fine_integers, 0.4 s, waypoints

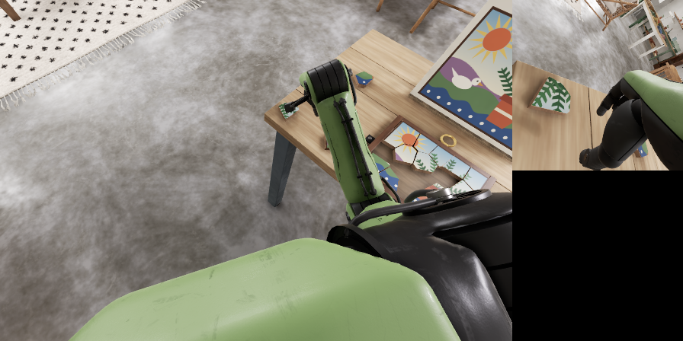R 516 -312 51, -2 -32 -95, 100 -9 1, 35, tips 15 12 124, 15 81 125, 6 43 74, -10 41 66. Base. Head -17 64. Camera 110 -19 598, 41 -13 -90, -30 -95 0
51612,-31219,5070,21426,19501,-3395,3529,1490,1205,12413,1494,8137,12531,635,4331,7388,-996,4066,6587,0,0,0,-3017,11208

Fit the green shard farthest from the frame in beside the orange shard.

51561,-31187,5108,21429,19425,-3399,3486,1531,1218,12418,1497,8070,12534,637,4331,7398,-994,4066,6596,-2,-2,1118,-3028,11209
